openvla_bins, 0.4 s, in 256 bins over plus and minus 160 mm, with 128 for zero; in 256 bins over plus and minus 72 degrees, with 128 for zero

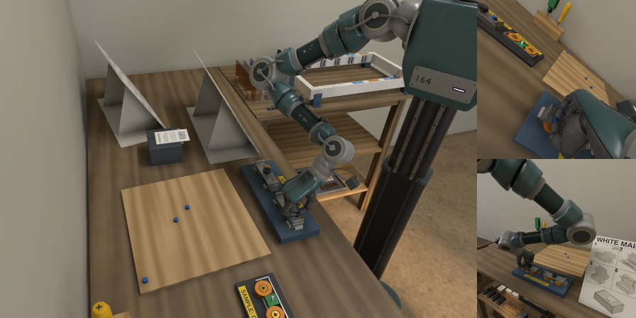R 162 161 979, -4 80 60, -93 19 -30, 2, tips 18 34 107, 18 57 108, 7 45 62, -10 44 55, -22 42 50. Base. Camera 754, 4 -80 -60

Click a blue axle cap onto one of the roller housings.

129 127 126 128 128 128 0 127 123 130 127 132 130 128 128 129 128 128 129 128 128 129 128 128 128
